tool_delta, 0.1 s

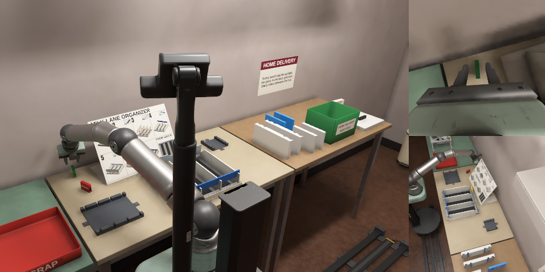R -581 835 1357, -23 87 44, 89 0 46, 40. Base. Camera 917, 2 45 89, 100 -5 0

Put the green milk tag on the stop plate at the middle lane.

R499500502500500500500 B500500500
